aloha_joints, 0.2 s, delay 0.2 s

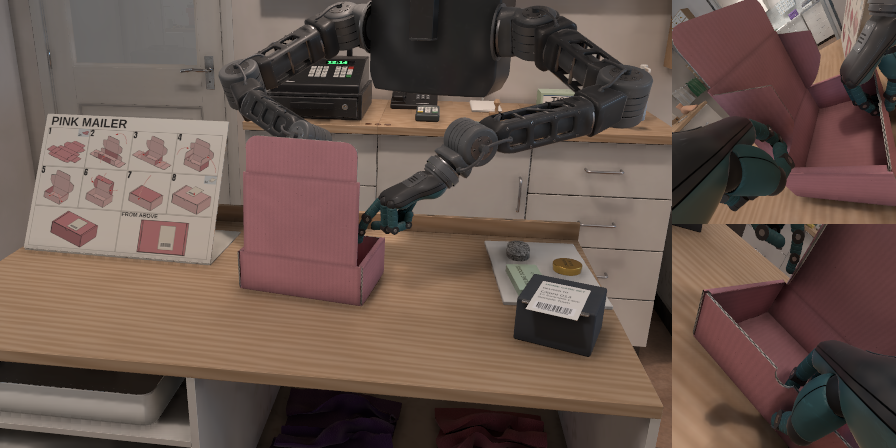R joints 64 30 -88 91 43 -54 46, 571 -35 33, -4 -3 -100, 89 44 -5, 0, tips 16 42 123, 20 56 124, 3 51 125, -12 51 122. L joints 65 48 -79 89 79 -37 -7, 631 164 106, 10 -11 -99, -71 69 -15, 0, tips 33 -78 95, 29 -106 122, 5 -40 64, -10 -38 58. Torso joints 418. Base. Camera 1667 605 547, -83 -45 -34, -47 88 0
[1.143, 0.834, -1.375, 1.546, 1.379, -0.647, -0.116, 0.00, 0.033, -0.078, 0.095, 0.029, -0.106, 0.122, 0.005, -0.040, 0.064, -0.010, -0.038, 0.058, 1.125, 0.521, -1.529, 1.591, 0.751, -0.949, 0.803, 0.00, 0.016, 0.042, 0.123, 0.020, 0.056, 0.124, 0.003, 0.051, 0.125, -0.012, 0.051, 0.122, 0.418, 0.000, 0.000, 0.000]

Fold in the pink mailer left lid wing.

[1.125, 0.765, -1.382, 1.519, 1.101, -0.583, 0.211, 0.00, 0.033, -0.079, 0.094, 0.031, -0.113, 0.120, 0.005, -0.040, 0.064, -0.010, -0.038, 0.058, 1.114, 0.520, -1.538, 1.586, 0.747, -0.947, 0.806, 0.00, 0.020, 0.074, 0.105, 0.020, 0.040, 0.117, 0.005, 0.040, 0.120, -0.012, 0.050, 0.122, 0.417, 0.000, 0.000, 0.000]
